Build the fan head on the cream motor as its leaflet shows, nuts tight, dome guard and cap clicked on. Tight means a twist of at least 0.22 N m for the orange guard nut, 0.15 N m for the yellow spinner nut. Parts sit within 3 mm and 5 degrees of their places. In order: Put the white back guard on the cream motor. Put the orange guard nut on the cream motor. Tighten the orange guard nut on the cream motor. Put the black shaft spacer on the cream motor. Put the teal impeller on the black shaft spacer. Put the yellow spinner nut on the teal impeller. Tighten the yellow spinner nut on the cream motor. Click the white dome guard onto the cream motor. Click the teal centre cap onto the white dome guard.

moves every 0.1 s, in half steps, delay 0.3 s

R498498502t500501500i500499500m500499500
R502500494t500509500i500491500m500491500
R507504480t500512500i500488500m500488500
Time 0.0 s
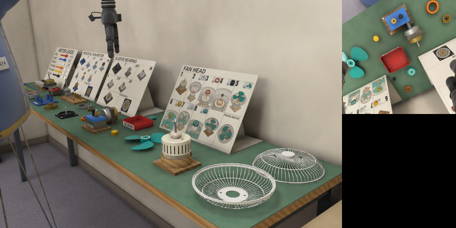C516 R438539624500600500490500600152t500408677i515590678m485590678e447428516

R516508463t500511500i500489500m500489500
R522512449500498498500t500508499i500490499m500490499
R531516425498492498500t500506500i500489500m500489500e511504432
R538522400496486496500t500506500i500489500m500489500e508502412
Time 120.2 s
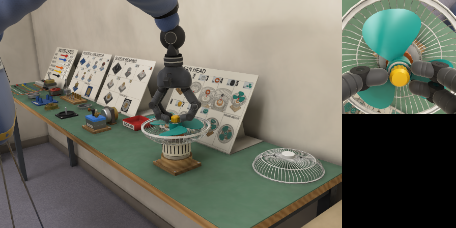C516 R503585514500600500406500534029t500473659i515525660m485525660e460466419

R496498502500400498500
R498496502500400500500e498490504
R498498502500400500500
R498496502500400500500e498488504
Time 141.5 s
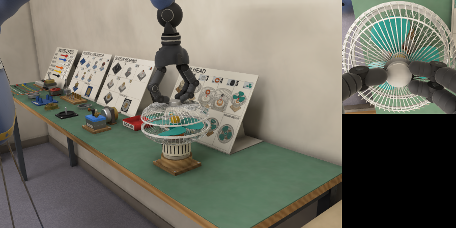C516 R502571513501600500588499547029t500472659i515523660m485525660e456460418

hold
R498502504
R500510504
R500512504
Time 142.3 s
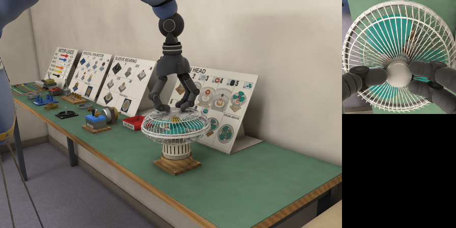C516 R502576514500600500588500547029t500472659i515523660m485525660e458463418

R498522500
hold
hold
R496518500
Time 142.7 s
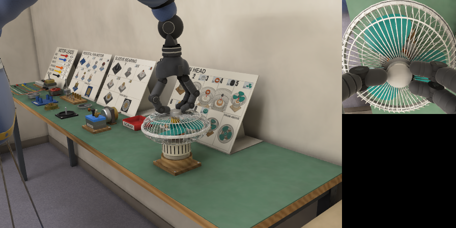C516 R502578514501600501588499547029t500473658i515524660m485525660e458463418

hold
hold
R496502500
R496492500
R496490500
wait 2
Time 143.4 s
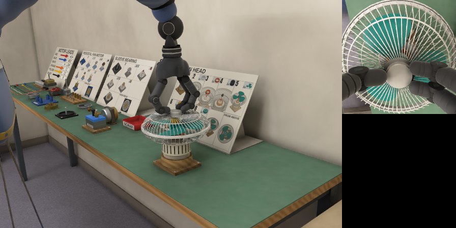C516 R502578514501600501588499547029t500472657i515523660m485525660e458463418

R498496502500498500500t500507497i500494497m500493497
R498498502t500502499i500498499m500497499
Rt500499500i500501500m500501500
Rt500497500i500502500m500502500
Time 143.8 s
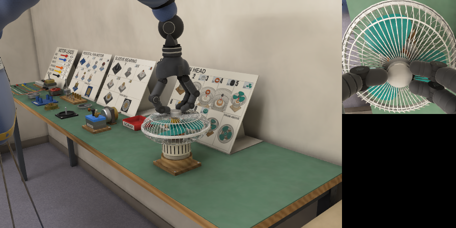C516 R502578514501600500588499547029t500473658i515524661m485526661e458463418

Rt500496500i500504500m500504500
Rt500494500i500507500m500506500
Rt500495500i500508499m500506499
hold
Ri500503499
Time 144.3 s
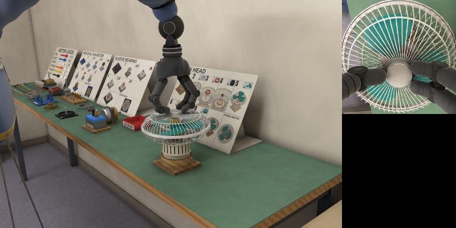C516 R502578514500600500588499548034t500470658i515526661m485528661e458463418

hold
R496488500
R496476502t500498500i500502500m500502500
R491470512
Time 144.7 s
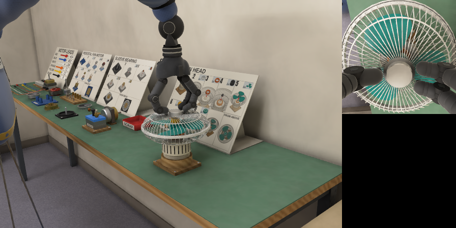C516 R502578514500600500588499548044t500466658i515533660m485533660e458463418

R483470523500496500500
R470476549498484500500e509474532
R459484574498466500500e520470555
R450494600498442500500e531470577
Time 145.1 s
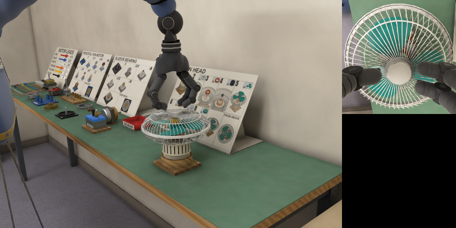C516 R501574515500600501588499548047t500464658i515534660m485534660e458462418

R447504614500420500500e534474588
R451508614500408500500e534476594
R457510608500404500500e530478589
R464510601502406500500e526484589
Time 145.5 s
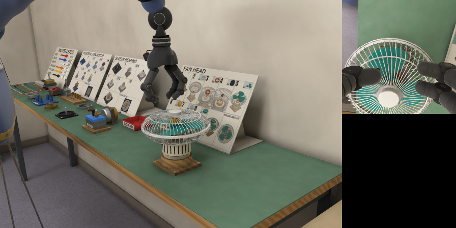C516 R494572529501600500574500568048t500464658i515534660m485535660e461455430

R468510597502404502500e524486587
R472512591502406502500e520490585
R476514591502406500500e516492587
R480514589502406498500e514494587
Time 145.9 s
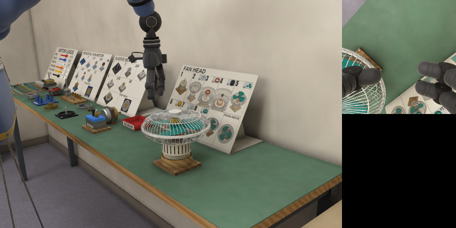C516 R484575554501600499506501600048t500464658i515535660m485535660e468449451

R482512585500406498500e510492587
R482514583500406500500e508492586
R484516585500406500500e506496586
R486516585502406500500e502496588
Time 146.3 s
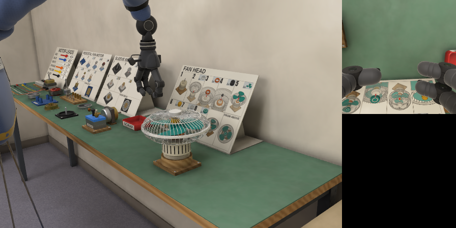C516 R480578572501600500441501580048t500464658i515535660m485535660e471446471

R488518586502406500500e498496590
R490518590500406500500e496498592
R492520590500406498500e492502596
R494522594502406498500e488502600
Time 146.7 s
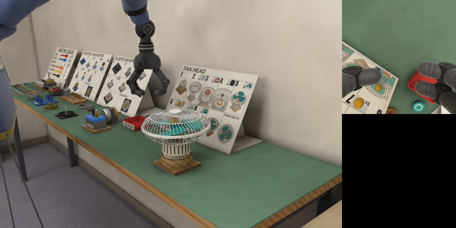C516 R477581588500600499405500532048t500464658i515535660m485535660e471443491

R496524596502406500500e484504603
R500528602502404500500e481510609
R503536608502404498500e477518617
R507544614502408498500e475528623
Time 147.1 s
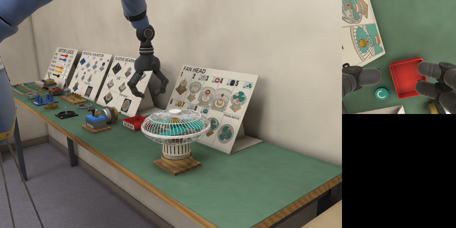C516 R476586607500600499407500464048t500464658i515535660m485535660e469442513

R511554615502416498500e477542621
R512558597502442498500e504572588
R511562573502468498500e532602551
R508552538502488498500e533584521
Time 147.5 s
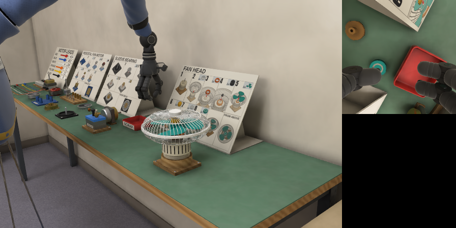C516 R477594629500600499451499413048t500464658i515535660m485535660e463445538

R505536516502496498500e519552513
R500514504
hold
hold
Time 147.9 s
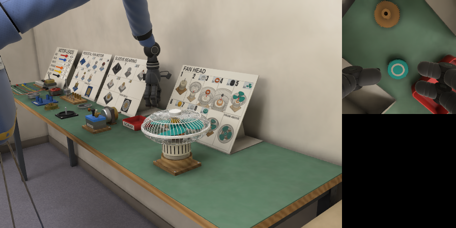C516 R479607645499600499479499402048t500464658i515535660m485535660e465461552

hold
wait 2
R498498500
R498498498
hold
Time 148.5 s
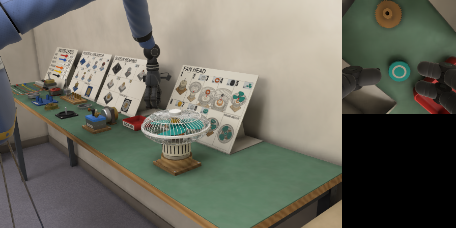C516 R480609646500600500479500402048t500464658i515535660m485535660e466463552

hold
R498498502
hold
R498504502500492500500e506516502
R498514502500476500500e514532501
